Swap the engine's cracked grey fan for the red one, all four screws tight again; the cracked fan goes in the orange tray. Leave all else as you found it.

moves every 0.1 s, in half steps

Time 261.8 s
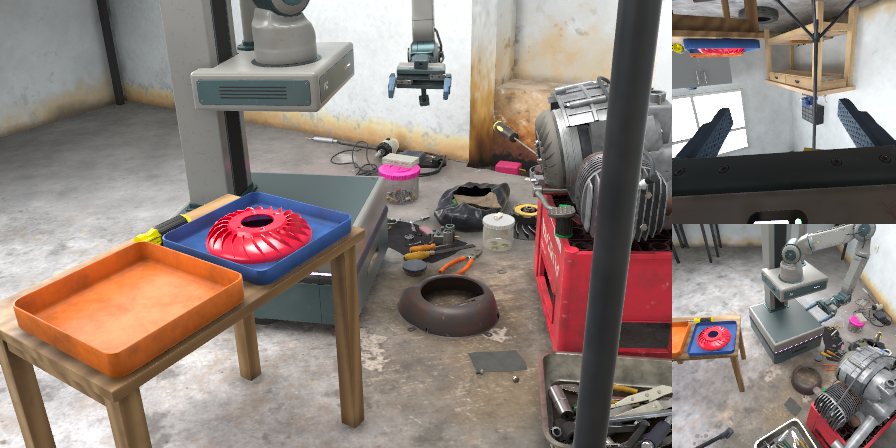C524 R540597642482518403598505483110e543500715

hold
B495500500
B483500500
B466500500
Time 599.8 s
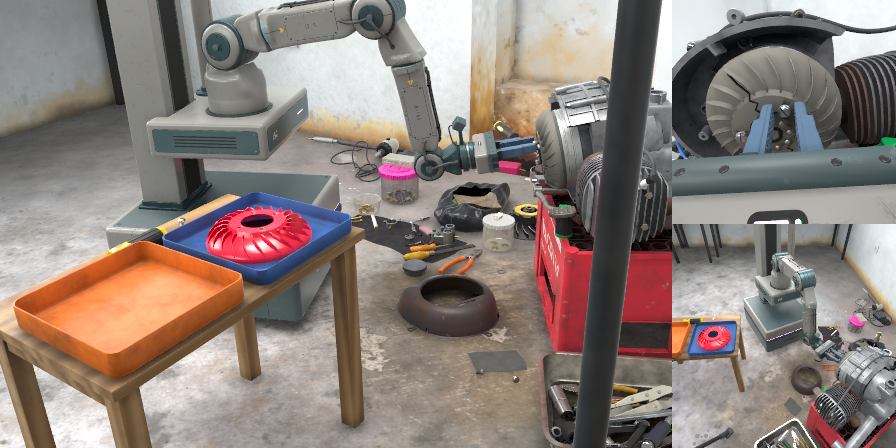C524 R603623629597482486488514402021e519550640

R500502500619478484500
R498500499619478484500
R500502500619476484500
R500500500620476482500
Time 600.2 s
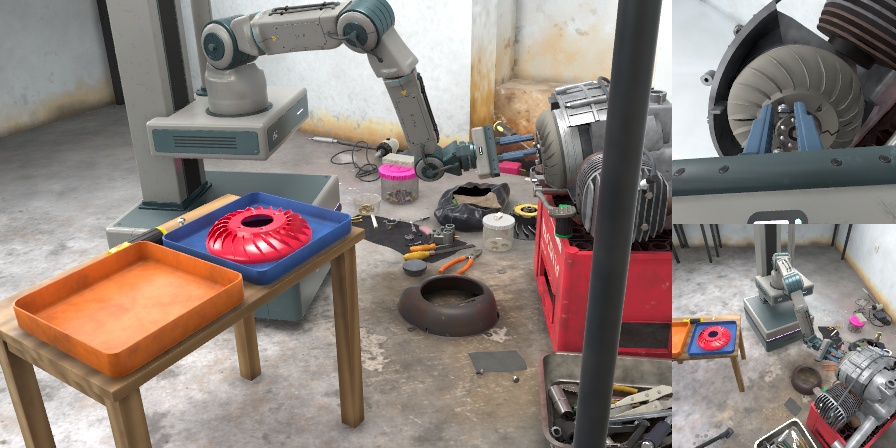C524 R603624629597482486509588453021e511554626

R500500500620478482500
R500500500620478482500
R501500498620476482500
R501500498615478483500
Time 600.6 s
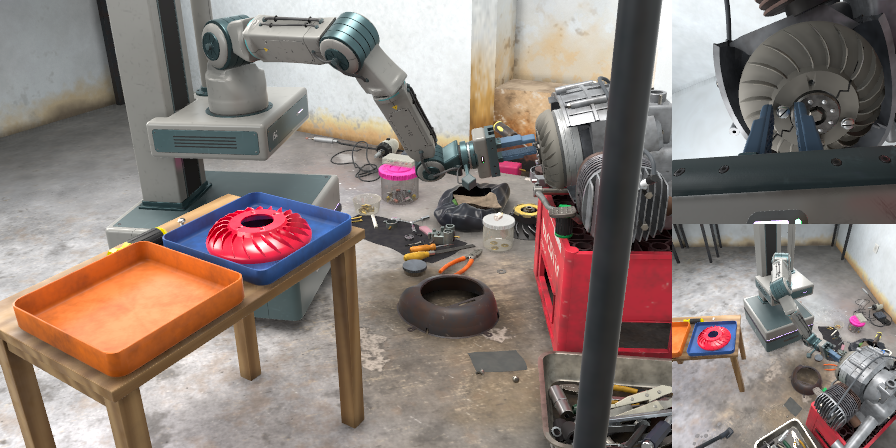C524 R603624628597482486522591536021e501561614

R501498498599480486500
R500500500577484489500e474530475
R501500498545490492500
R502500501517496498500
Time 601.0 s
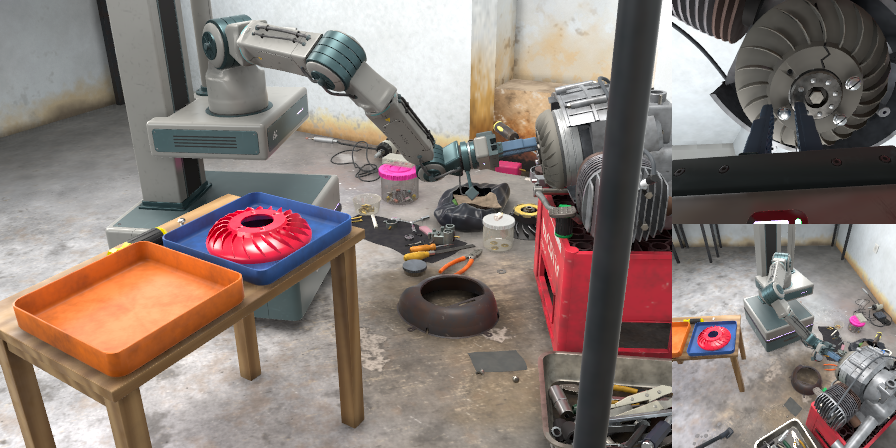C524 R603624628597482486522556580021e495567608

R500500500503500500500
hold
hold
R500500500454508507488
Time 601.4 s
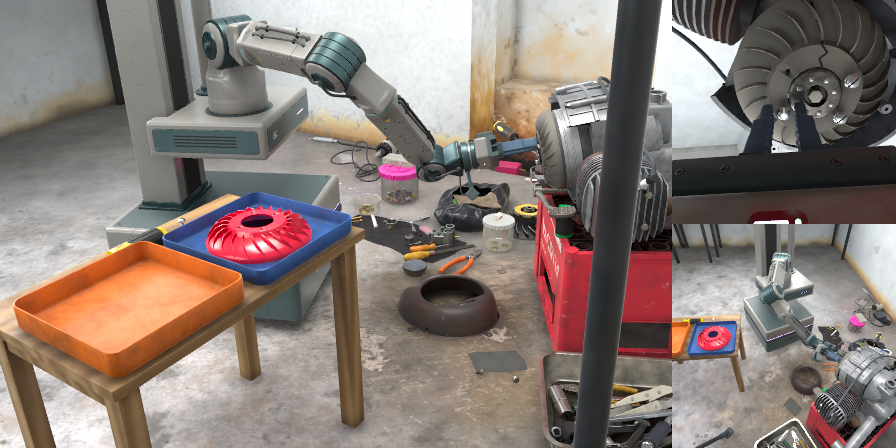C524 R603624628597482486522554581021e495568608

R500500500411516514500
R500500503387522516500
R502500501384522516500
R500500503382522518496
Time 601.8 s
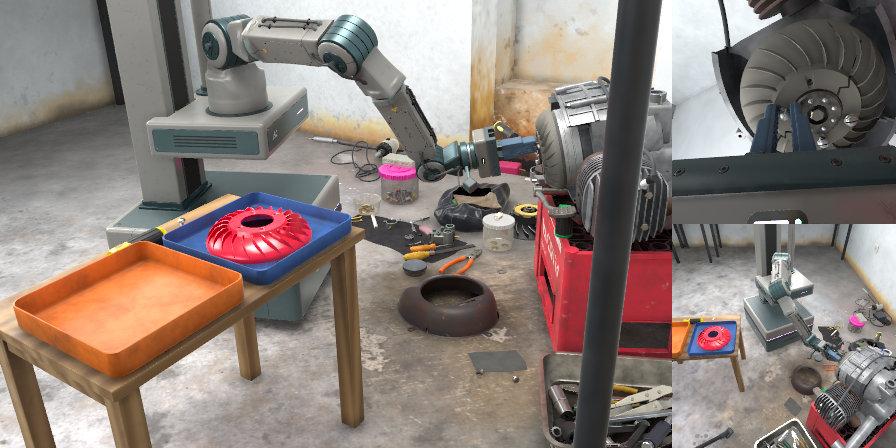C524 R603624628597481486523591535012e503560615

R500502503384520519500
R500502503385520517500
R500502503384520519500
R500502503382520518500e544474570
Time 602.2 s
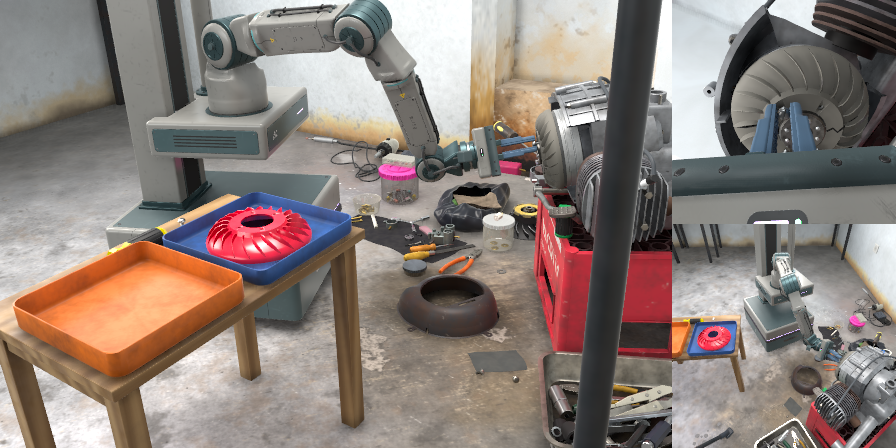C524 R603623628597481486508584447012e511553627

R500504503382520518500
R500504503384522519500
R500504503384522519500
R500504503384522519500
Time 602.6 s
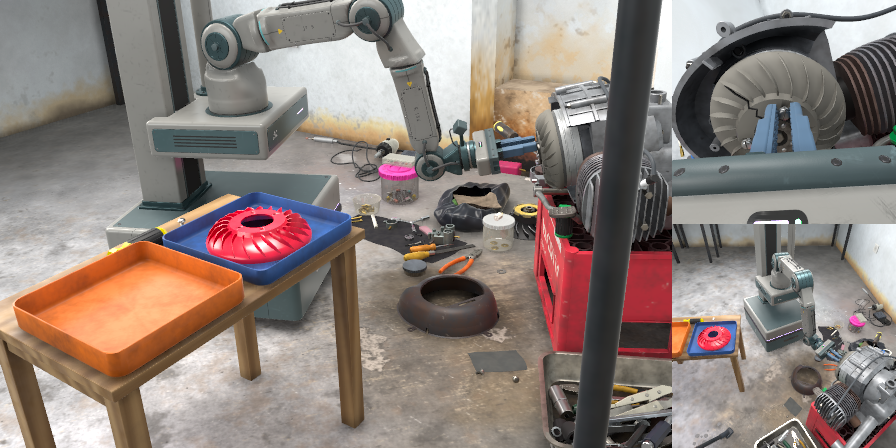C524 R603623629597481486489520403012e519550641

R502504501384520519500
R502504501384520519500
R500504500383522520500
R500504500383522520500
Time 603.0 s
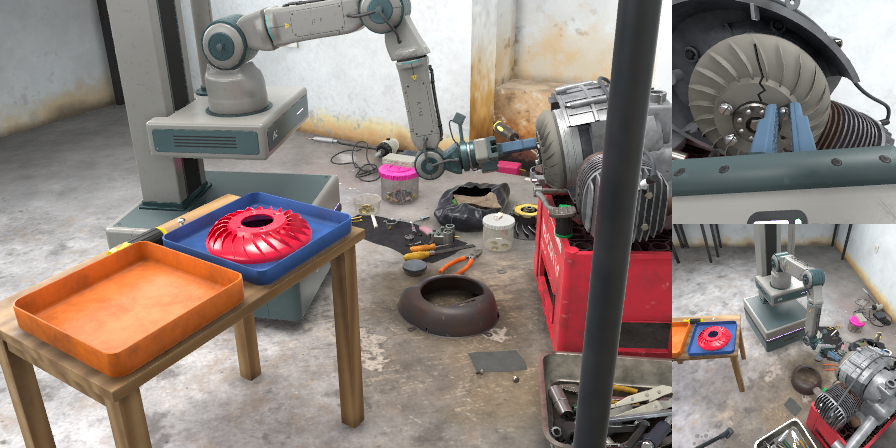C524 R603623629597481486478443421012e524550655

R500502500384522519500
R500502500385522517500
R500502500385522517500
R500502500385522517500
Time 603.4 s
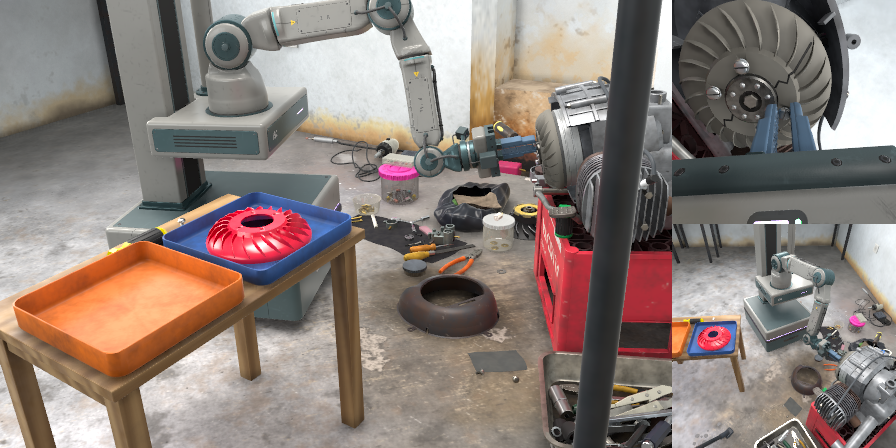C524 R603623629597482487480402491012e528554671

R498502499385522517500
R498500499385522517500
R498500499388522517500
R500500500402518515500
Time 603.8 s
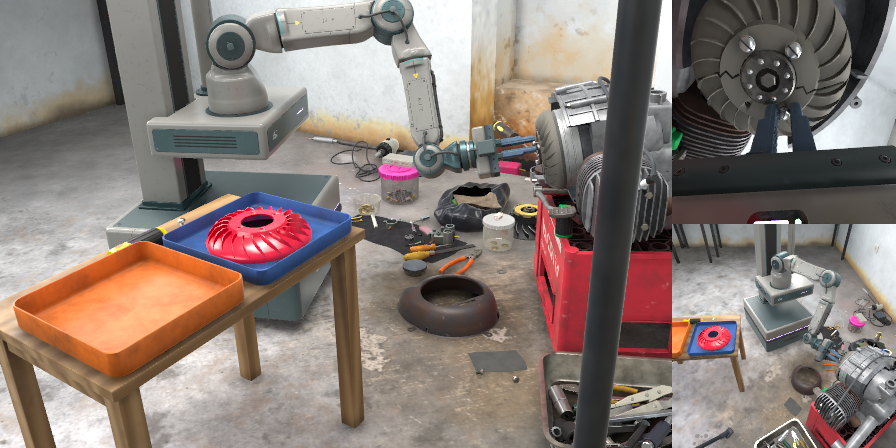C524 R603623630597482486495425566012e530562686

R498498499423514511500
R496500499455508506500
R492500501
R489500501497502500500
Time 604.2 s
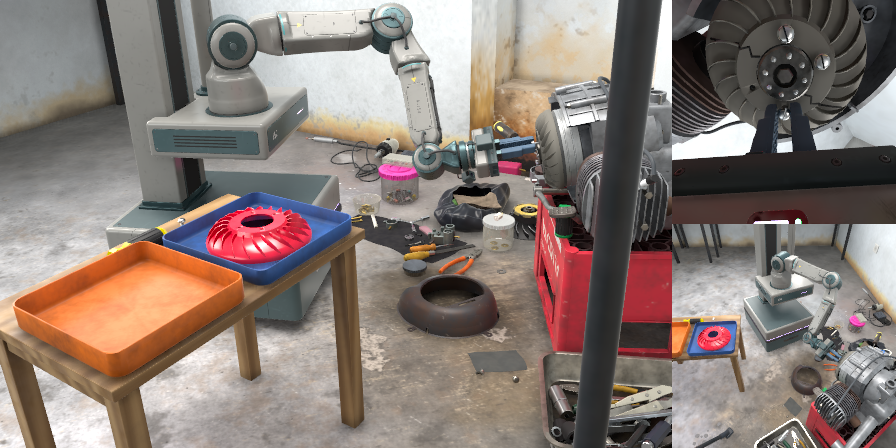C524 R602623630597481486504454588012e529567693

R490502503
hold
hold
hold
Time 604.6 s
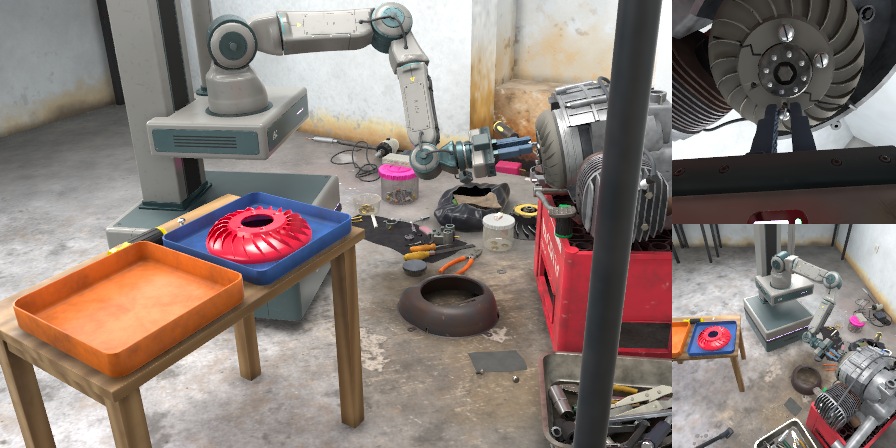C524 R601623630597482486504454588012e529567694

R472506504504500501500
R442510506512502501500
R408508497534510509500
R391504484557518514500
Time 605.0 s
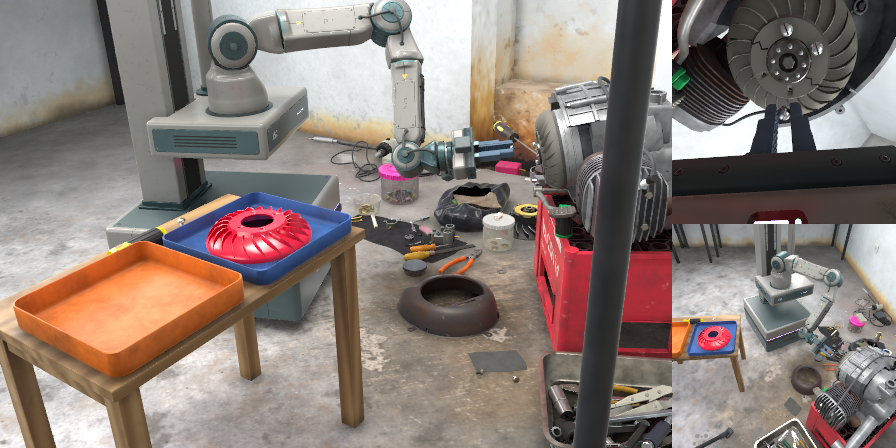C524 R588625629597488479510441580012e529564695

R382498472576528516500e489380471
R389498464585536518500
R398492456587542515500
R404490451586548513500
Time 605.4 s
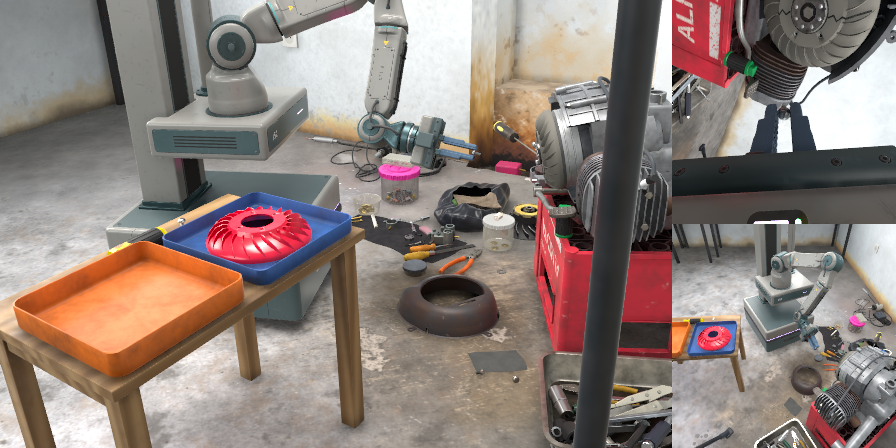C524 R567624621589517457532410531012e525539687

R409486442585552511500
R406482435582556508500
R402480427579560506500
R399478424576562503500
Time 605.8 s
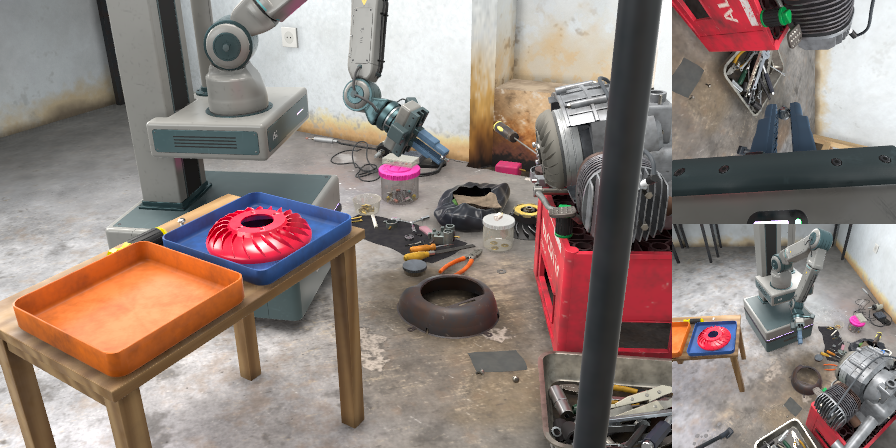C524 R548621608567550445535413465012e511512672

R394474418573566501500
R391470415568568500500
R388468416562568498500
R387470417557566499500
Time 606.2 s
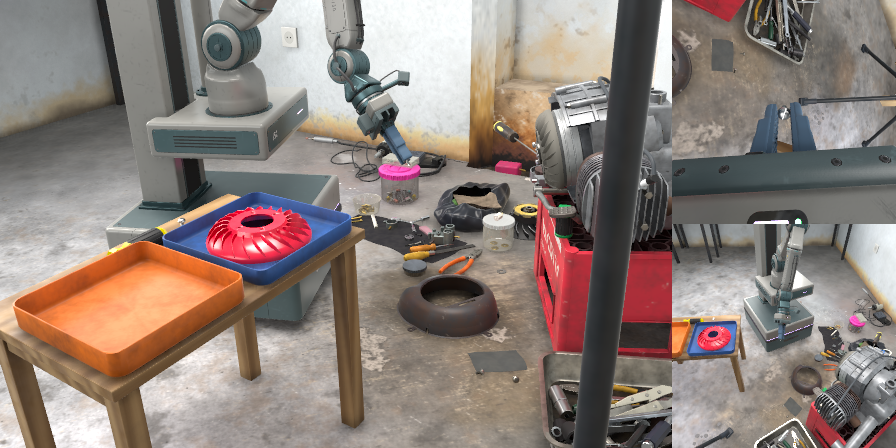C524 R526615590543574449506441420012e488493656

R392472424550562498500
R399474431544560499500
R395476436540560498500
R385476436540564498500
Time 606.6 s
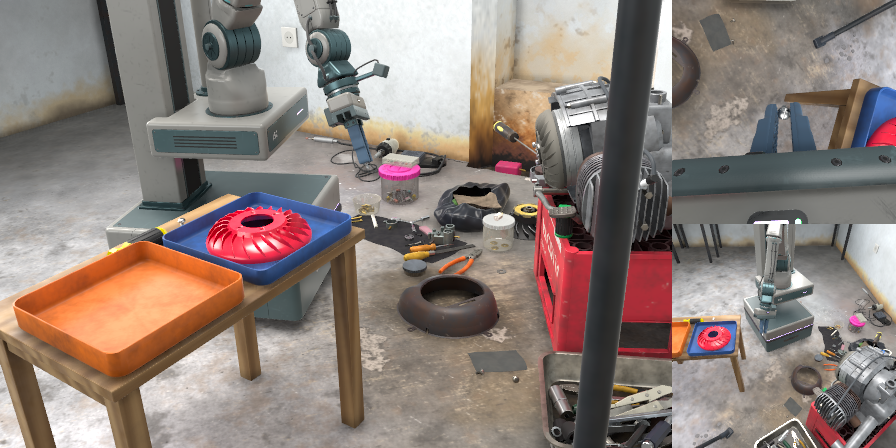C524 R505610577525588460468468411012e467486644

R374476440540566498500
R372476446538568497500
R369482454535568497500
R365486461532570497500
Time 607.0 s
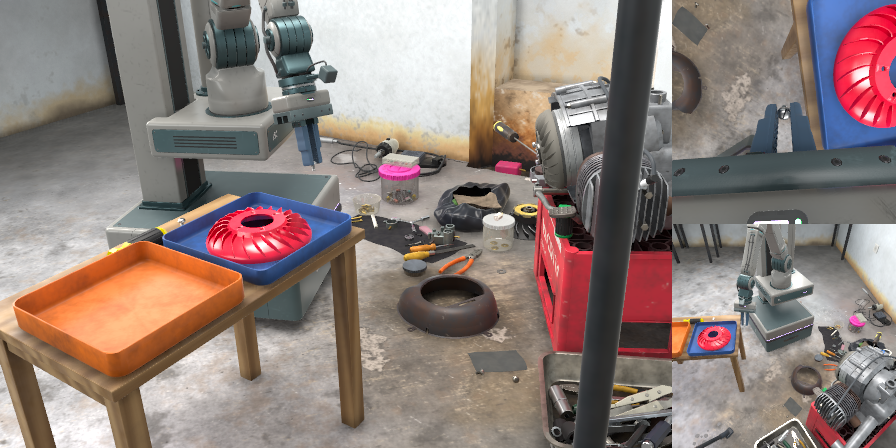C524 R479606566512596475429491430012e450485637

R361490470530570498500
R360494478527570498500
R361500483522570497500
R361508486521570499500
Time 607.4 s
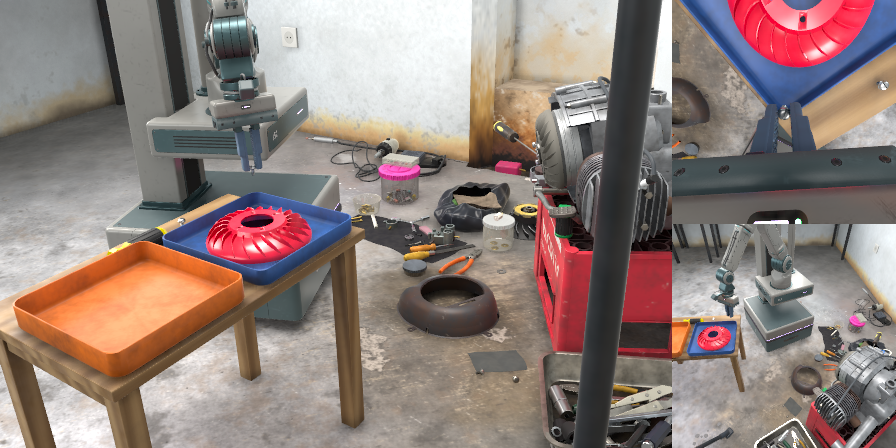C524 R451605561505599489404502471012e443486632

R368516484517564501500
R379526477516558502500
R408542479512548504500
R439560483509536505500
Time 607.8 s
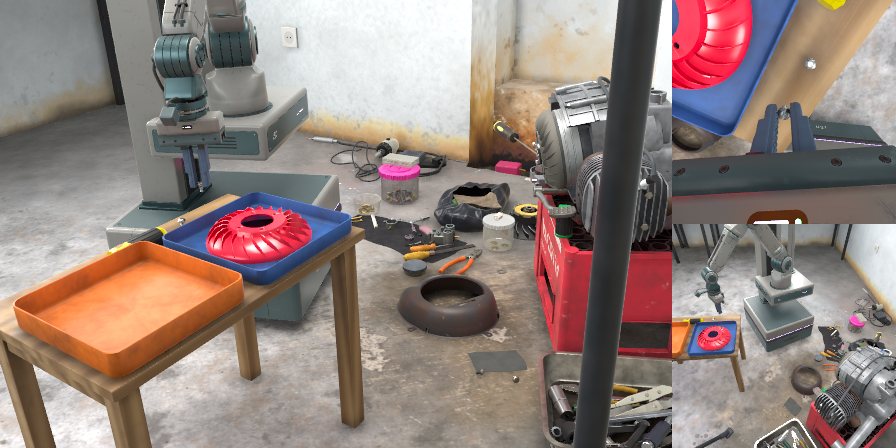C524 R431610557502600498400502506012e438492623

R472564491505520504500
R490558497
R498538499
R502518501
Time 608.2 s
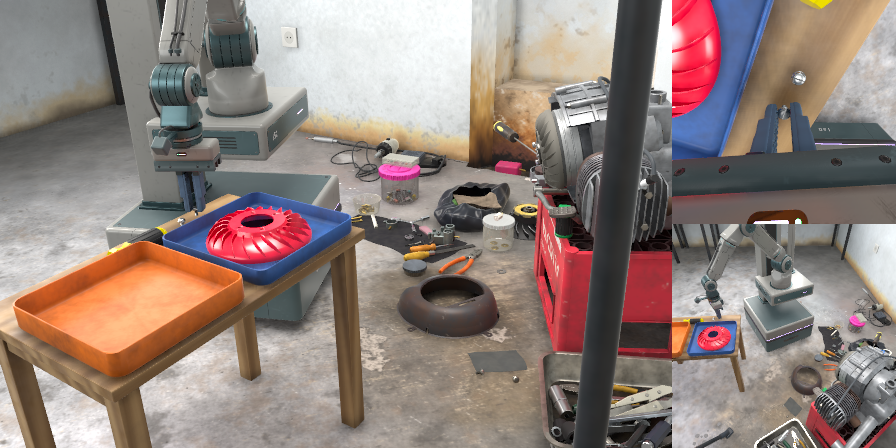C524 R427622556500600500401500515012e438498616

hold
hold
hold
R500502500
R500504500
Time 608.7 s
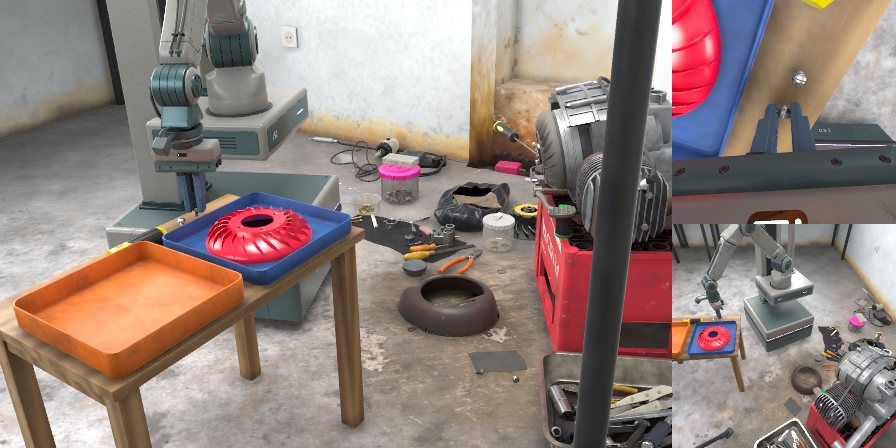C524 R427622556500600500401500515012e438498616

R500508500
R500510500
R500510500
R500510500
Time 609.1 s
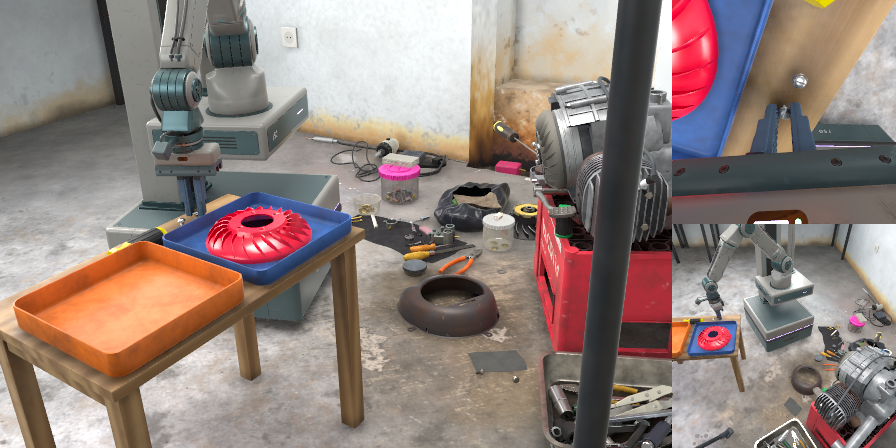C524 R427624556500600500401500515012e438499615

R500510500
R500500500
hold
hold
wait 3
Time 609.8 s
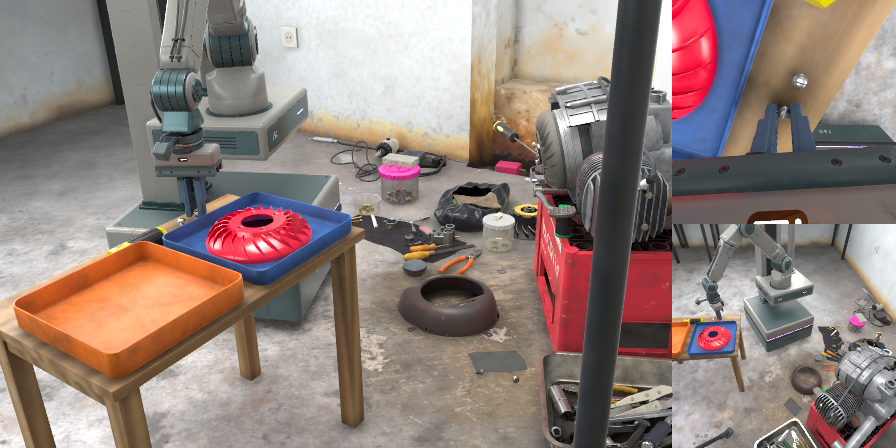C524 R427624556500600500401500515012e438500614

R500500500500500500511
hold
hold
R500496500
R500488500
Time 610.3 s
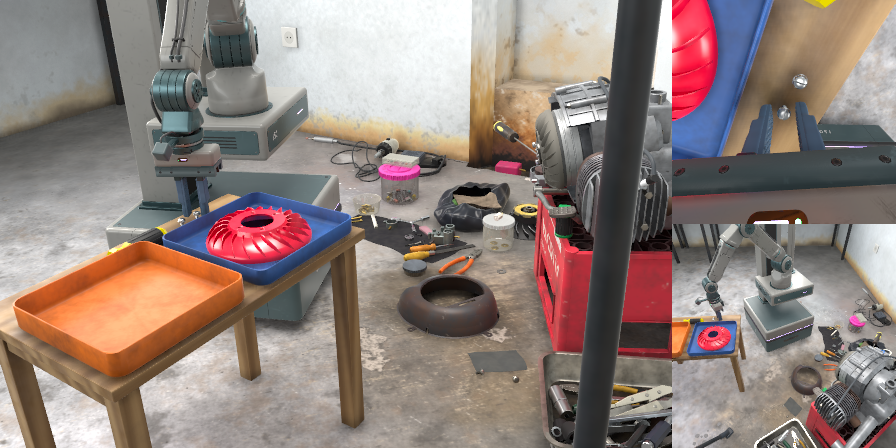C524 R427624556500600500401500515023e438499615

R500478500
R500472500
R500468500
R500464500
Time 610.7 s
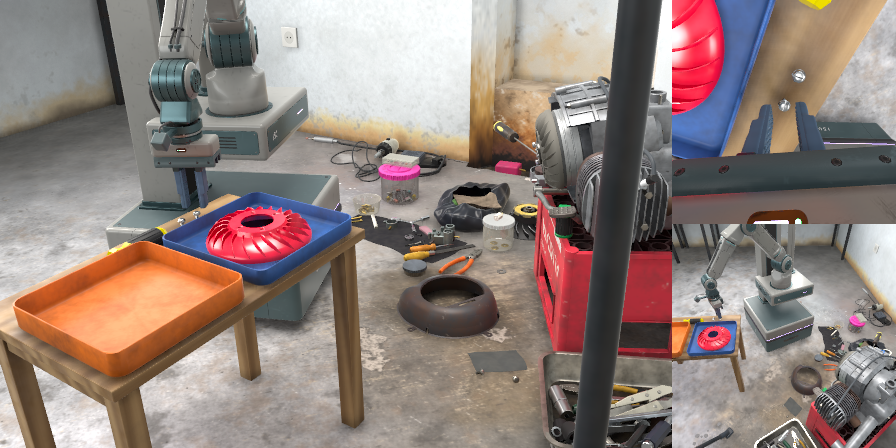C524 R427620556500600500401501515023e438497617

R500472500
hold
hold
hold
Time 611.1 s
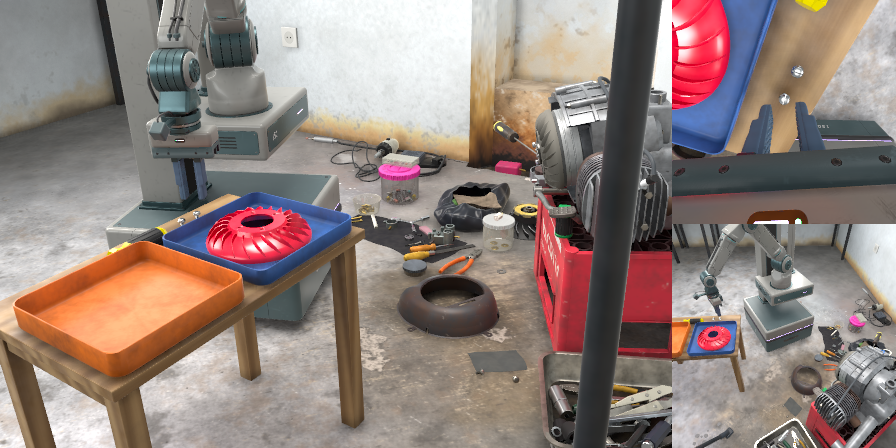C524 R427615556500600500401501515023e438495619

hold
R502474501500502500500
R508450503497504500500
R536440518491512498500
R570452534485518496500
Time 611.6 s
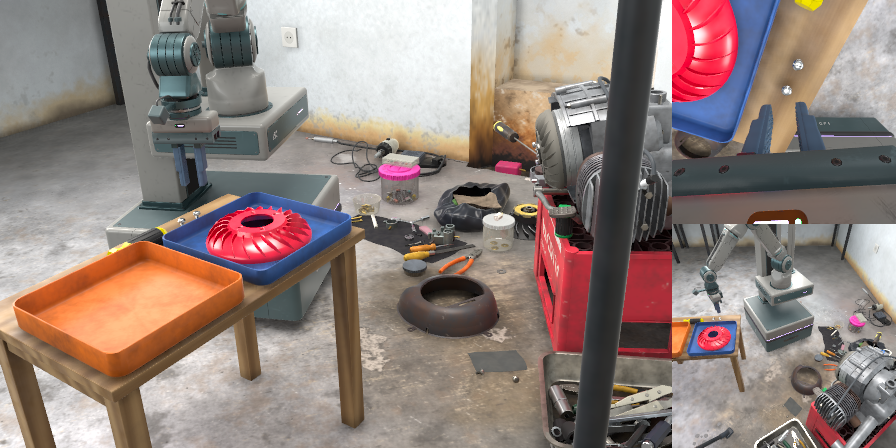C524 R430608557501600497402501519023e439491625

R600468547481524495500
R613484550480528497500
R622496549478528496500
R622502544478528493500
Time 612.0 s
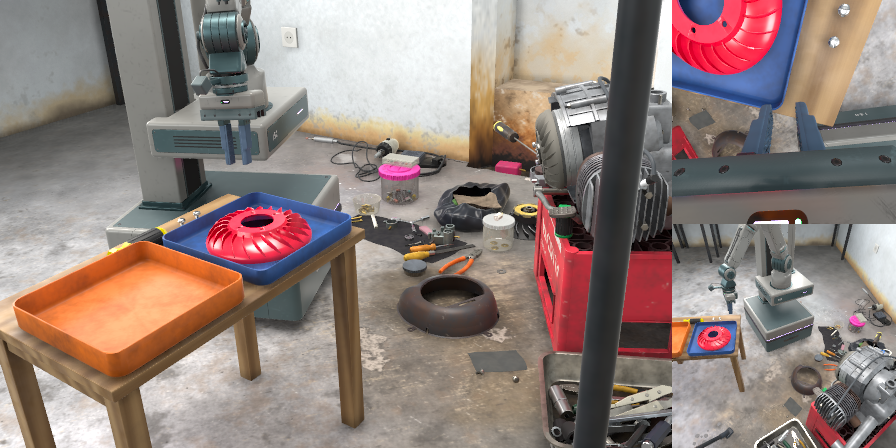C524 R451603567502598483407508535023e448483640

R624508543477524490500
R624512543477522487500
R625514544478520483500
R625516544477518477500
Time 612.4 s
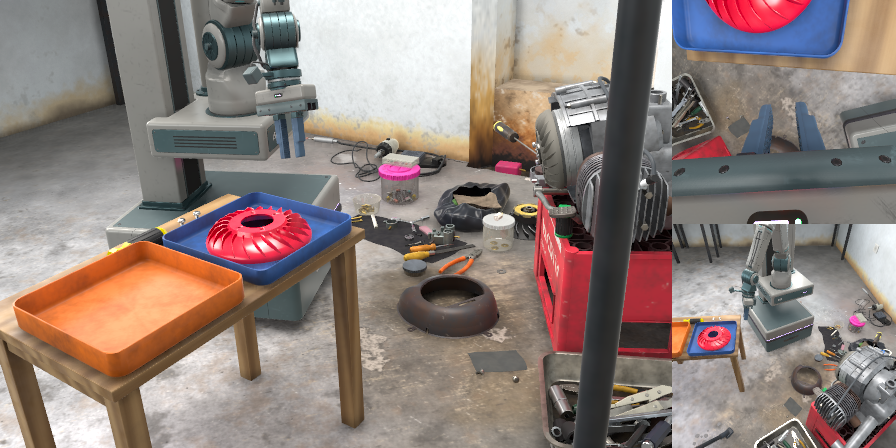C524 R476605576507594467415523547023e459481649

R626518547478514473500
R624522549479510471500
R622524552480508467500
R622528554483504464500
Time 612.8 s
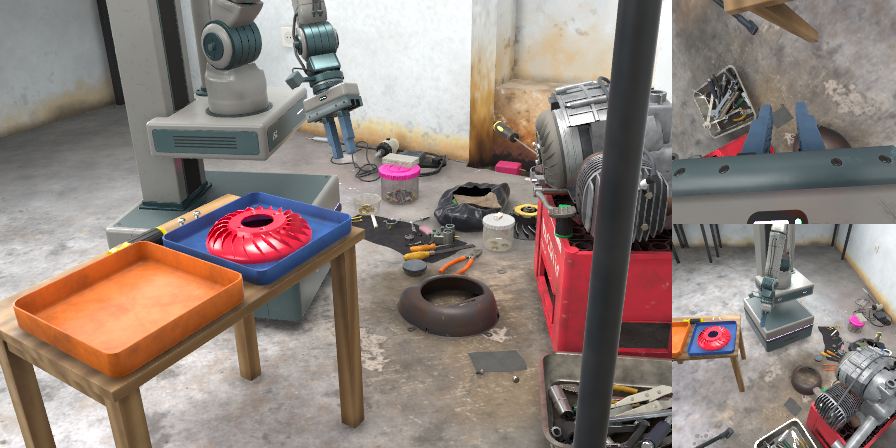C524 R501610586521585452426546549023e467483652

R620530558485502458500e532528462
R622532562486498453500
R620536568489494449500
R614536571492492445500
